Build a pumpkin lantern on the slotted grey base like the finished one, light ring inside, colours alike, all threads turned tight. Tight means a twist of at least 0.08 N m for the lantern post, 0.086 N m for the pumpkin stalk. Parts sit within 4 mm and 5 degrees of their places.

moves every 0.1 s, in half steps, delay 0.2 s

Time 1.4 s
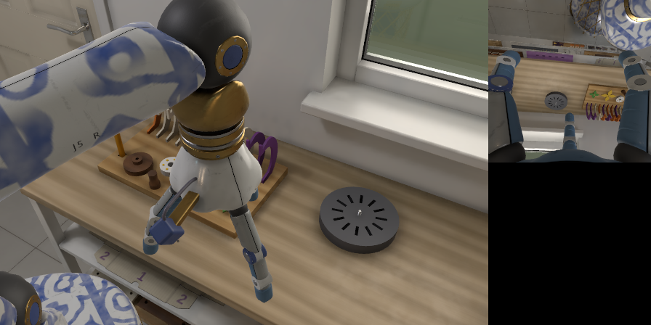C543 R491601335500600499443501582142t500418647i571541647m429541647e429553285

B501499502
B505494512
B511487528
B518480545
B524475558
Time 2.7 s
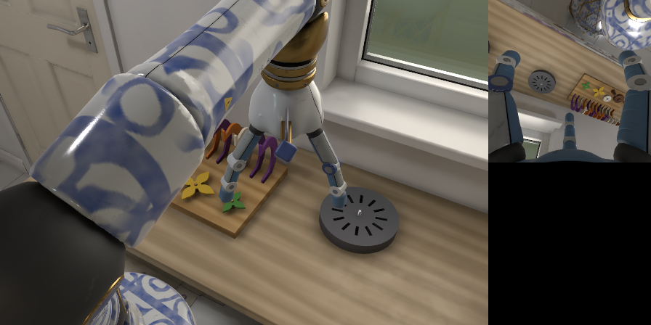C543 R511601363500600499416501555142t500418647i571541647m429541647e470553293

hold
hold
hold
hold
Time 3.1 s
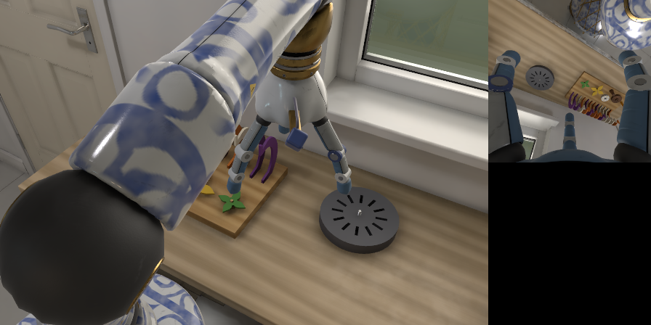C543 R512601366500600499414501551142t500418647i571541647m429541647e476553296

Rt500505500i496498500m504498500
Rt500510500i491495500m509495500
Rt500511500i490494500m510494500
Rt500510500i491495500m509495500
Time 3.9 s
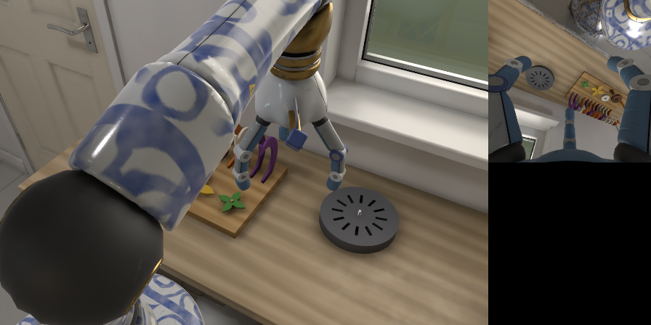C543 R512601366500600499414501551114t500434647i556532647m444532647e475553296

R496494509501500498500t500507500i491495500m509495500
R492484523502496493500t500508500i491494500m509494500e484488517
R484472544502490487500t500508500i491495500m509495500e470478534
R474464568501486483500t500508500i496498500m504498500e459470551
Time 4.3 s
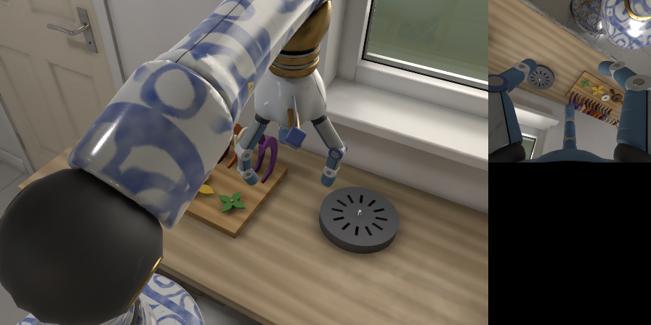C543 R512600368501600500414501551093t500442647i545526647m455526647e475552296

R463462590502482479500t500508500i497498500m503498500e449468569
R452466614502476477500t500508500e441468584
R438478632500468477500t500502500i492496499m508496499e439474599
R427498652498462478500t500501500i499500500m501500500e440480615
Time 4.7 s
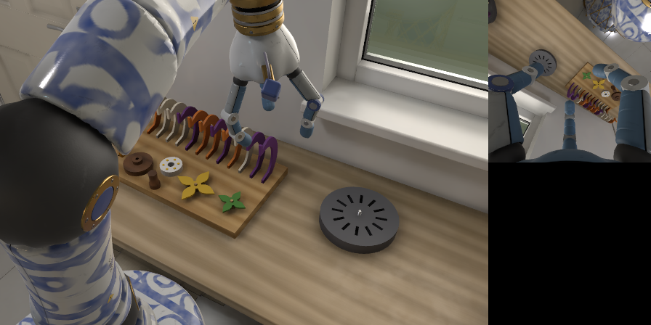C543 R506593383514599501410512541077t500452647i539523647m461523647e467547306

R415524668497458482500t500502500e443492627
R406554673495456489500m497501500e449504635
R401586668493454496500e461520638
R398612658490454503500e471532637
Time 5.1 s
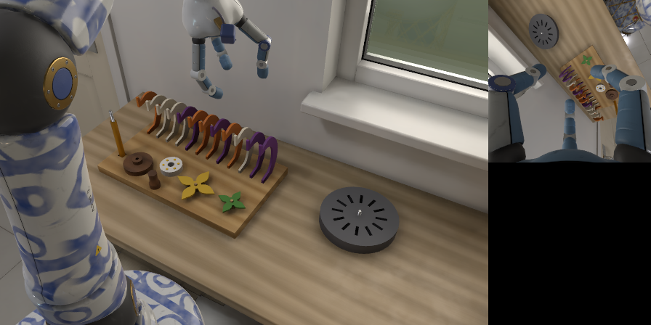C543 R490595415527596504405526515072t500455647i537522647m463522647e454543330

R400632643490458509500e484544634
R401642624492462515500e494552623
R410640599493466521500e501556604
R416634578495470524500e508556591
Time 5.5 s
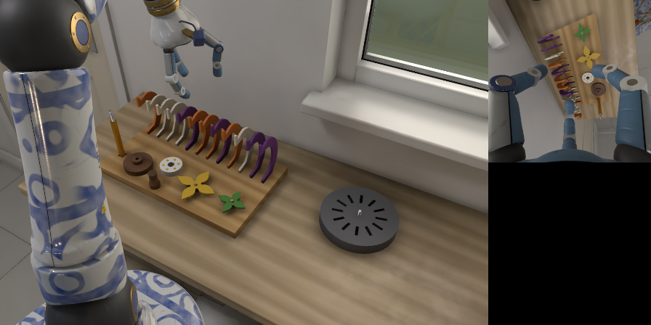C543 R470619446523597503404523483072t500456647i538522647m462522647e448549360

R430616560496478524500e511552574
R443592541497484520500e512542555
R458566527498488515500e511532538
R473542516501494510500e509520523
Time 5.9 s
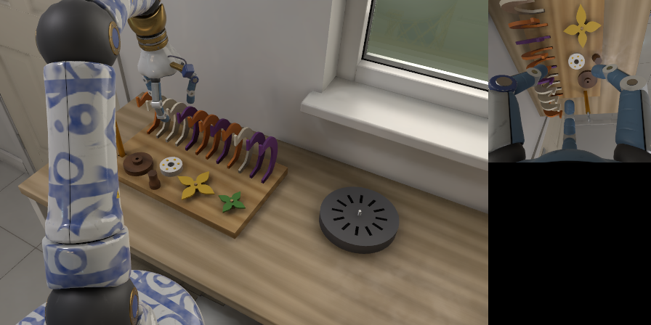C543 R453646461507600500407506465072t500456647i538522647m462522647e449561380

R489518505502498506500
hold
R500498500
hold
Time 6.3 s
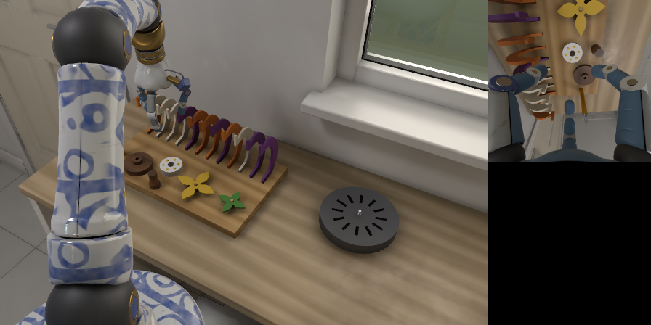C543 R447653464500600500408500461072t500456647i538522647m462522647e450567386

R500500500
R499512498
R500532500
R501560502
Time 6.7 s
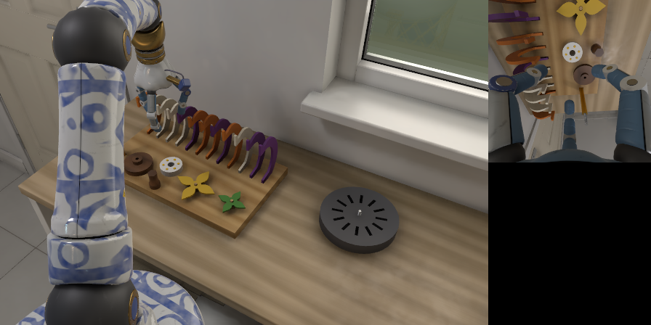C543 R447653464500600500408500461072t500456647i538522647m462522647e450566386

R500582500
R500578500
R499560498
R500534500
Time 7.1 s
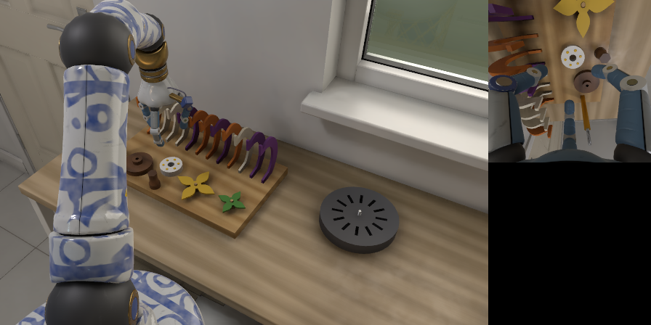C543 R447664464500600500408500461072t500456647i538522647m462522647e450570389

hold
hold
hold
hold
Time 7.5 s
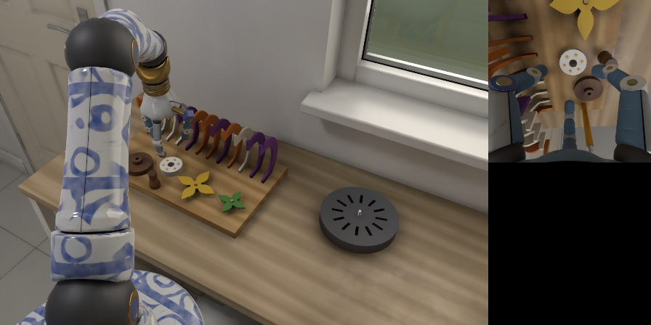C543 R447673464500600500408500461072t500456647i538522647m462522647e451573392

R500520492
R500542485501498502500
R499558488
R500564494500500500500
R499562498
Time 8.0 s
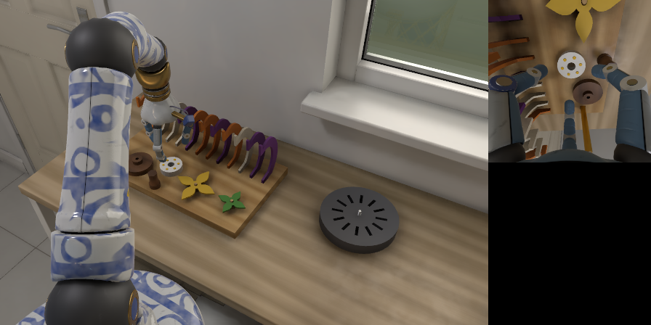C543 R447676463500600500408500461072t500456647i538522647m462522647e451573392

R500552500
R500530500
hold
hold
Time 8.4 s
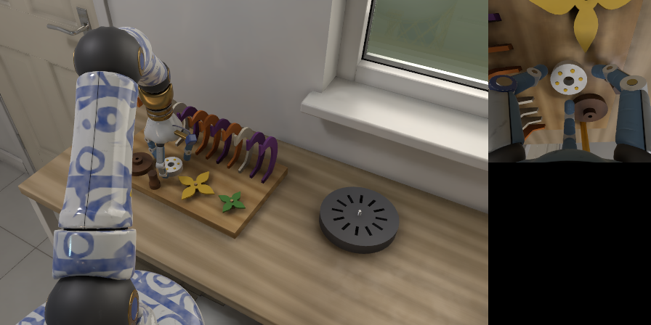C543 R447690462500600500408500460072t500456647i538522647m462522647e451578396

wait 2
Rt500504500i497498500m503499500
Rt500506500i495497500m505498500
hold
Rt500506500i495497500m504497500
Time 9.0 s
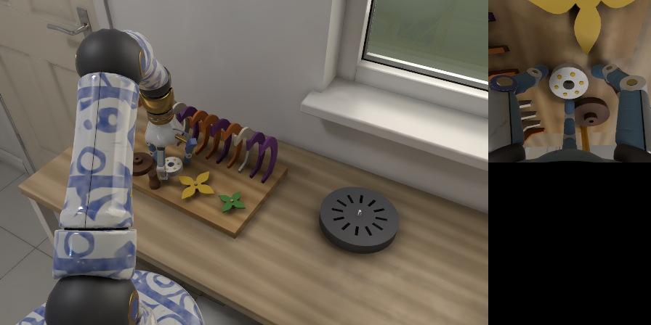C543 R447691462500600500408500461069t500458647i537522647m463521647e451579397

Rt500506500i495497500m504497500
Rt500506500i495497500m504497500
Rt500506500i495497500m505497500
Rt500501500i499499500m505497500
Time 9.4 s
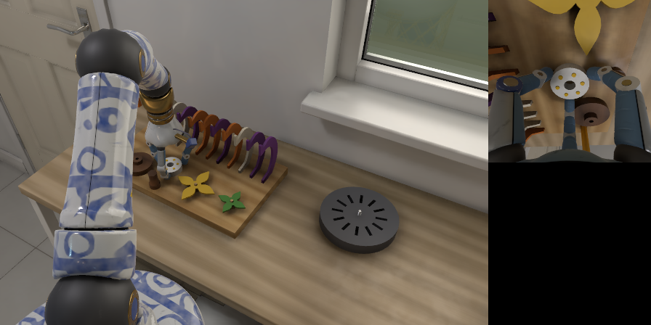C543 R447691462500600500408500461056t500465647i531518647m468518647e451579397

Rt500505498i494496498m505497498
Rt500510496i488492495m511494496
Rt500515495i481489493m516491494
Rt500515495i482489493m517490494
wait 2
R500474500
R500444500e494472479
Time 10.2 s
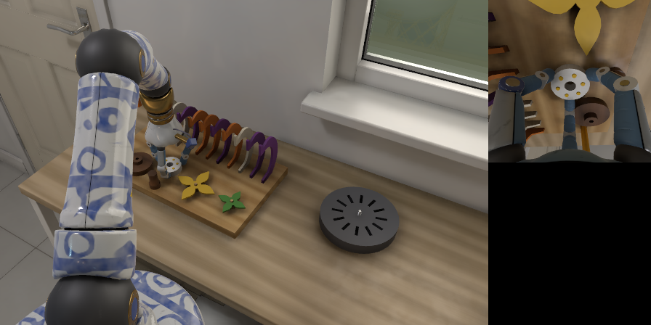C543 R447691462500600500408500461051t500468647i529517647m471517646e451579397

R501408498e493458469
R501386498
R507374496500502500500
R519376493500504500500
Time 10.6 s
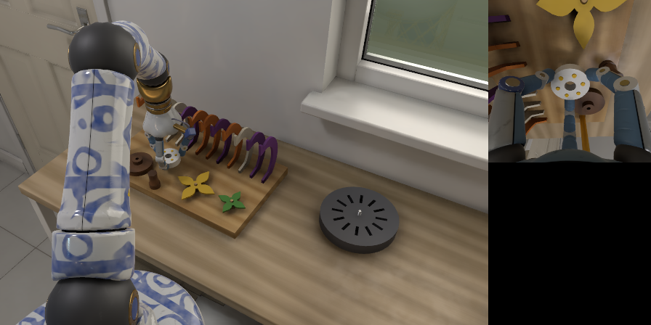C543 R447681462500600500408500460051t500468647i529517647m471517646e450574393

R549396482498510501500
R581424470498518501500
R605456459498524501500
R616480454500526500500
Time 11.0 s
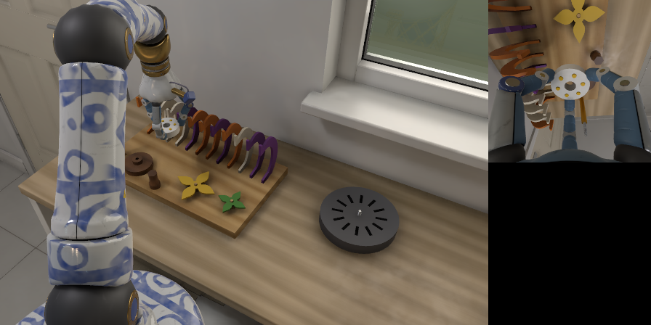C543 R452656460500600501407500464051t500468647i529517647m471517646e452564383

R620500453500528500500
R624508454498528501500
R626508453498528501500e534498488
R625510451499528498500
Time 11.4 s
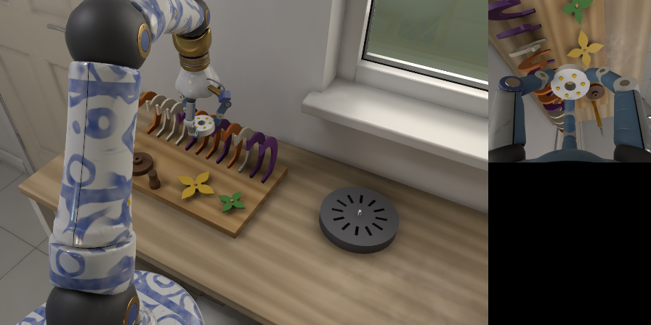C543 R475651451499600501402500481051t500468647i529517647m471517646e460559376

R624510452499528498500
R625510451499528498500
R625508451500528500500
R624508452500528500500
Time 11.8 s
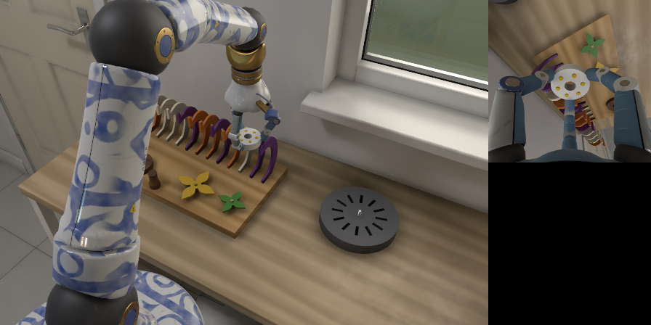C543 R501653442499600500400499502051t500468647i529517647m471517646e468559374

R625508451499530498500
R624510454499528498500
R624512452499528498500
R620520453500526500500e559542508
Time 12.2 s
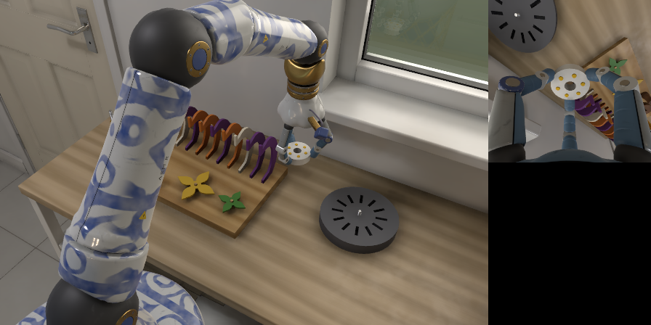C543 R527655432499600500403499522051t500468647i529517647m471517646e479562373

R603544462500524500500
R583568470499520498500
R557586480499512498500
R532592487501506498500
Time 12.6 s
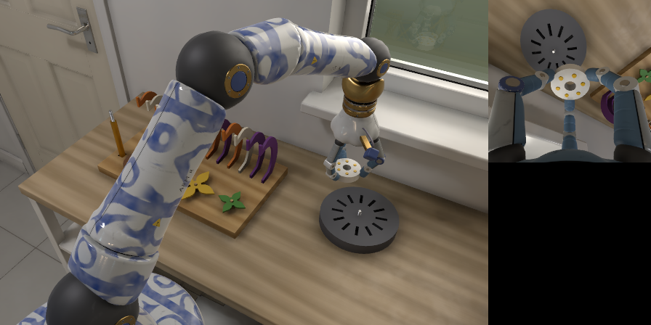C543 R551660423498600500408499540051t500468647i529517647m471517646e492571375

R513582494501504498500
R506564498
R500534500
R498512501
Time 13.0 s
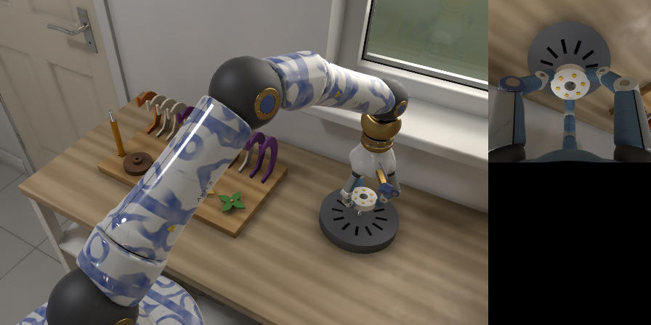C543 R559676420499600500411499546051t500468647i529517647m471517646e500581377

hold
hold
hold
R501502502
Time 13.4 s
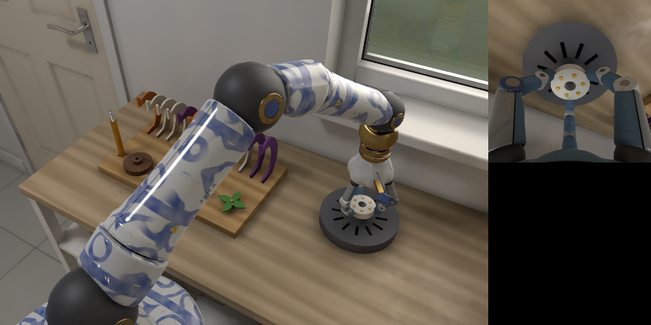C543 R560682420500600500411500547051t500468647i529517647m471517646e501582378

R501506504
R501508504
R501508504
R500510506
R500510506
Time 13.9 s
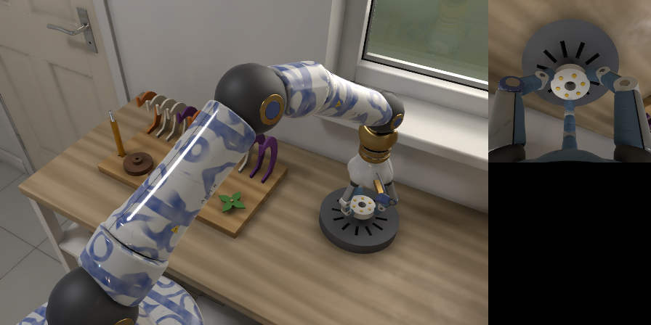C543 R560684421500600500411500547051t500468647i529517647m471517646e501583378

R500510506
R501510502
R500512500
R500512500
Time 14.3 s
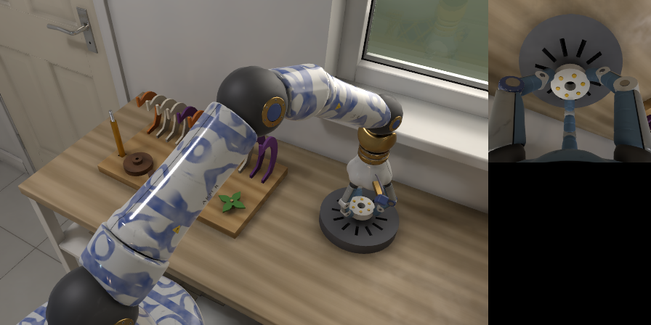C543 R560686422500600500411500547051t500468647i529517647m471517646e501585379

R500512500
R500510500
R499508498
hold
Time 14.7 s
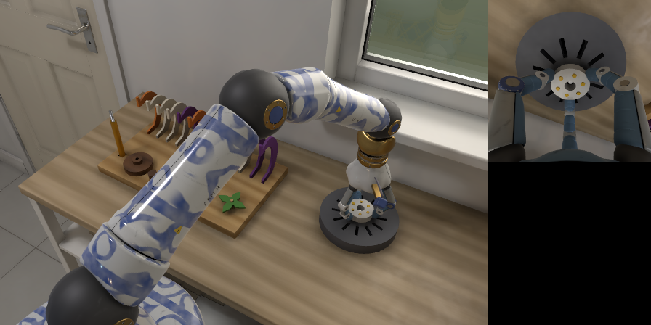C543 R560688422500600500411500547051t500468647i529517647m471517646e502586380

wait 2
Rt500508498i489493497m510494497
Rt500501500i498499500m502499500
Rt500499500i501500500m499500500
Rt500499500i501501500m499501500
Rt500498500i501501500m499501500
Rt500498500i502501500m498501500
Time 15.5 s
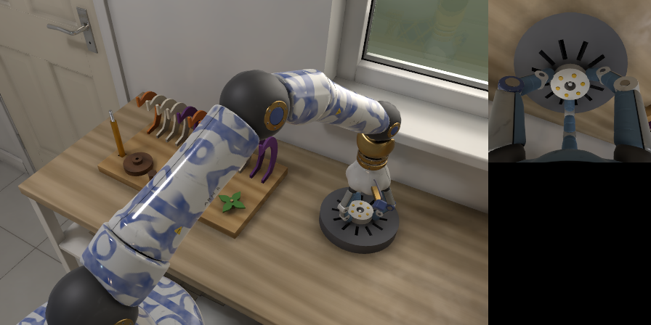C543 R560689422500600500411499547054t500466647i530518647m469517647e502587380

R500496500t500492500i506503500m494504500
R500488500t500493500
R500468500m497502500
R498444501
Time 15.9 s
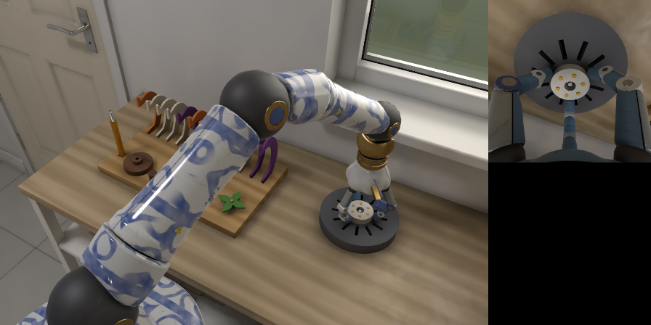C543 R560689422500600500411499547059t500463647i533519647m467519647e502587380

R494414502500498500500
R487394506500496500500e471454487
R461390515500488500500e455444488
R429408527501480502500
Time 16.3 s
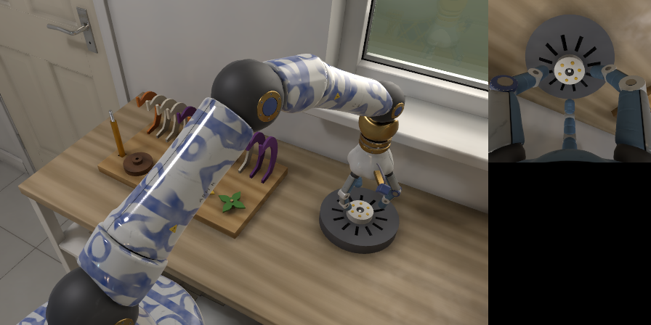C543 R559675422500600500411500546068t500458647i536521647m464521647e500581378

R404436536499472502500
R391460540498468501500
R380478545498466501500
R378486547500464500500
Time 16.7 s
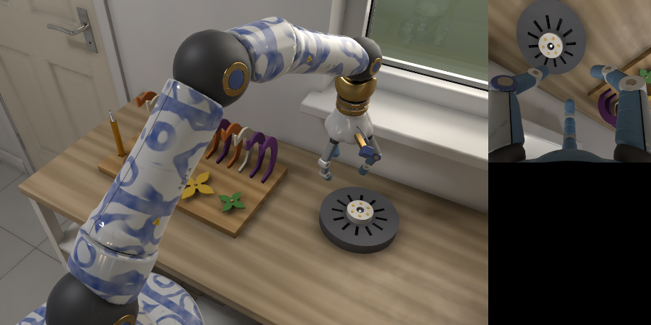C543 R544658428500600501405500531068t500458647i536521647m464521647e489570375

R376492548501464502500
R378492547499464502500
R378492546498464501500e450486506
R374492547500462500500e450490508
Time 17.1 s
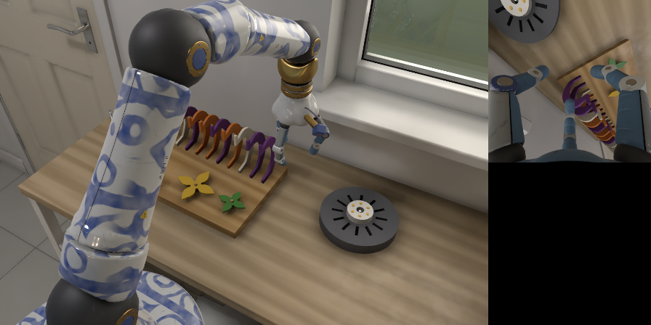C543 R518655437500600501400500506068t500458647i536521647m464521647e477562374

R374492547500462500500e455494509
R376492546501464502500e460498512
R376492548501464502500
R375492549501464502500
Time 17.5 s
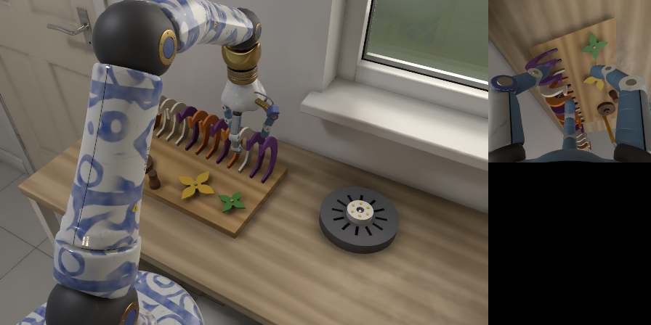C543 R493654446500600500402500479068t500458647i536521647m464521647e467560375

R378492546500464500500
R378492546500464500500
R376490546500464500500
R376492548501464502500
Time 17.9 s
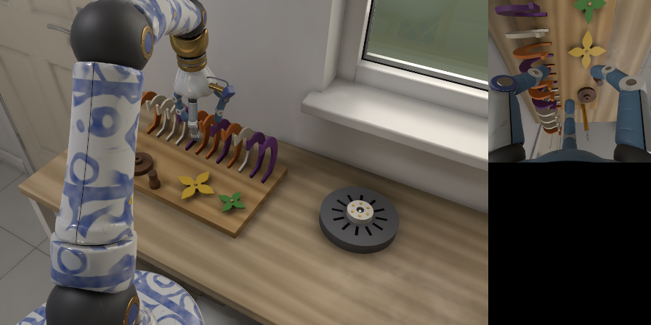C543 R467652456500600500411500454068t500458647i536521647m464521647e459561379

R378492548501464502500
R378492546500464500500
R376492546500462500500
R378492546502464501500e441554542
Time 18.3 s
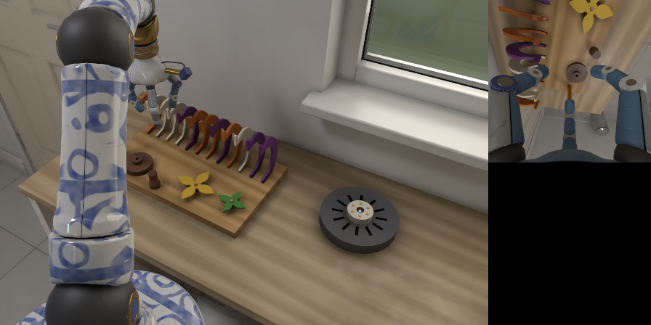C543 R441650466500600499426500433068t500458647i536521647m464521647e451567386

R398494538502470501500e445552534
R417496528502476499500e455550532
R447508519500484500500
R470520513501492502500
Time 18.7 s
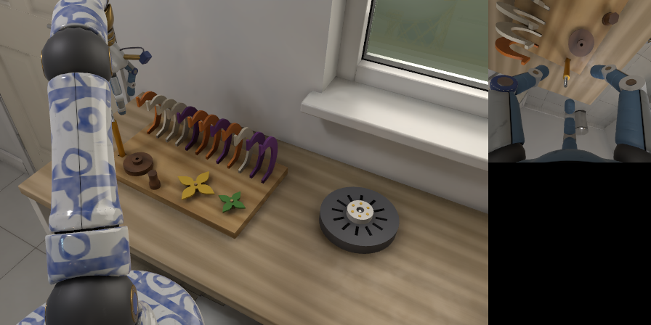C543 R420649473500600500442500418068t500458647i536521647m464521647e440578395

R489516505
hold
hold
hold
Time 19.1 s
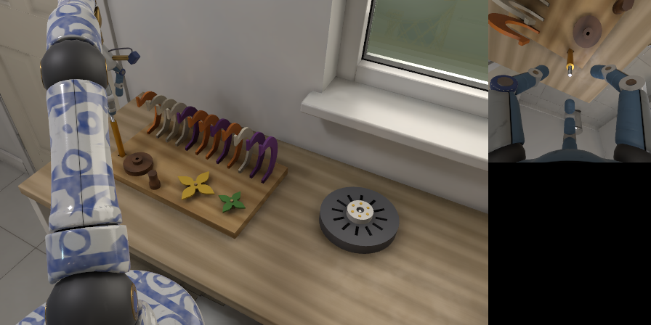C543 R412652476500600500448500414068t500458647i536521647m464521647e436584398

hold
R502516499t500506500i495497500m504497500
R504534499
R504548499t500506500m504497500
R502552499t500506500i495497500m505498500
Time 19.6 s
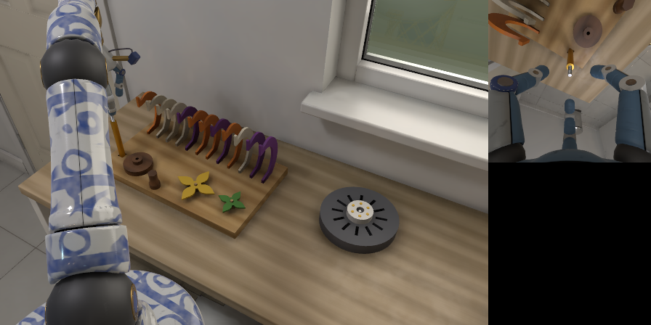C543 R412653476500600500448500414066t500459647i536521647m464521647e436584398

R500556500t500506500i495497500m505498500
R500556500t500506500i495497500m505498500
R502550499t500506500i495497500m505497500
R502540499500498500500t500506500i495497500m504497500
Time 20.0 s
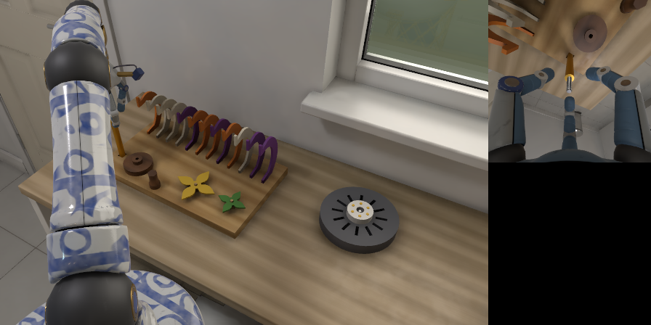C543 R413663476500600500448500414052t500467647i530517647m470517647e437586399

R500522500t500506500i495497500m505497500
Rt500506500i495497500m505497500
Rt500506500i495497500m505497500
Rt500506500i495497500m505497500
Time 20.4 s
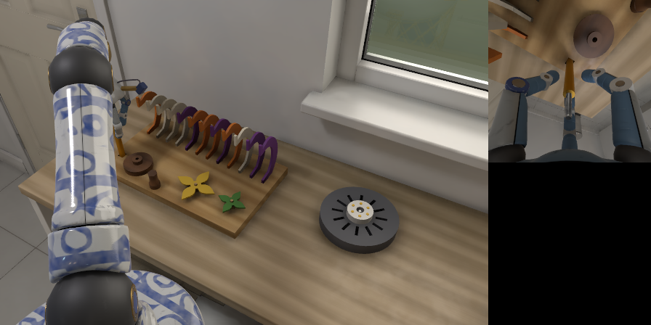C543 R413672476500600500449500414038t500475647i524514647m475514647e437588401

Rt500506500i495497500m505497500
Rt500506500i495497500m505497500
Rt500506500i495497500m505497500
Rt500506500i495497500m505497500
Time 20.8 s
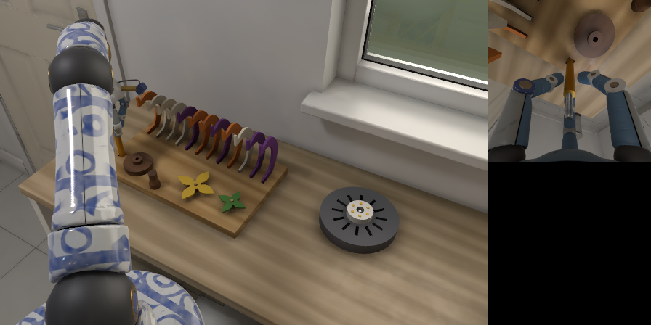C543 R413672476500600500449500414024t500482647i518511647m481511647e437588401

Rt500506500i494497500m505497500
Rt500501499i497498499m505497499
Rt500504497i494496496m505497497
Rt500510494i487492492m512493493
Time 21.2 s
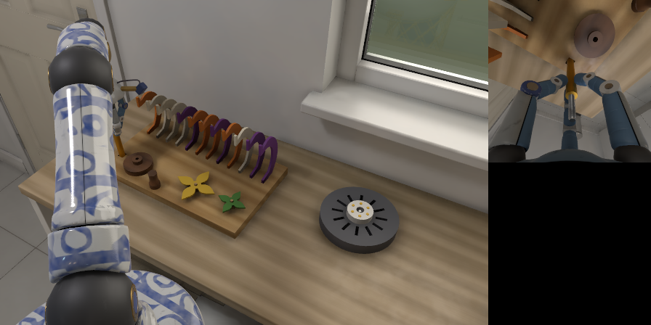C543 R413672476500600500449500414013t500488648i514508648m486508647e437588401

Rt500516492i481489488m518490489
Rt500516492i480489488m519490488
hold
Ri481488487
